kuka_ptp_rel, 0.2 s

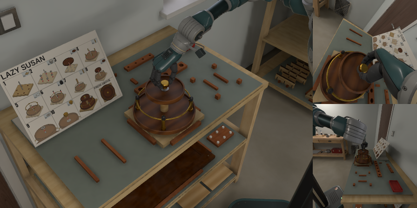R joints 56 64 -75 109 -124 45 -155, 523 -199 201, 0 0 -100, 89 46 0, 26, tips 14 25 124, 23 66 125, 6 66 125, -10 43 56, -22 41 51. Torso joints 870. Base. Camera 511 788 1066, 3 -71 -70, -100 -4 0

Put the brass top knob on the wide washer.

PTP_REL {A1 -1.37, A2 -0.57, A3 1.07, A4 1.30, A5 -6.05, A6 2.62, A7 8.99}
GRIP(11.7)
